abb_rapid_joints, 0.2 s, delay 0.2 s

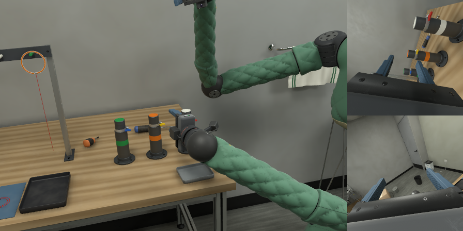R joints 66 30 -17 112 -104 67 16, 775 -135 567, 56 83 -7, 80 -56 -19, 110. L joints 48 13 -32 85 -74 58 -149, 887 -99 182, 5 -100 0, 6 0 -100, 60. Torso joints 557. Camera 1218 855 609, -31 -88 -37, -93 35 -6
T_ROB_R: MoveAbsJ [66.1,30.0,-17.2,112.2,-103.9,66.7,16.1], vmax, fine, tool0;
T_ROB_R: g_MoveTo 110.0;
T_ROB_L: MoveAbsJ [47.7,13.2,-32.0,85.4,-73.8,58.0,-149.0], vmax, fine, tool0;
T_ROB_L: g_MoveTo 59.9;
Set_torso [557.2];

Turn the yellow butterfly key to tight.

Stop;
